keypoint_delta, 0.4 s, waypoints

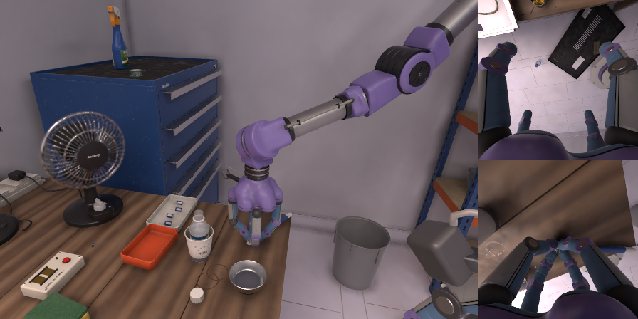R 50 511 634, 0 100 0, 100 0 1, 10, tips 0 -13 179, 12 0 178, -1 16 178, -18 3 179. L 199 240 69, 0 100 0, -38 0 93, 195, tips 0 110 179, 110 0 179, 0 -110 179, -110 0 179. Camera 1132, 1 41 91, 100 -2 0

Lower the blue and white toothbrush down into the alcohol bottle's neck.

R498486500509500500491500500t500512493i487501492m501483490r518495490 L500500500
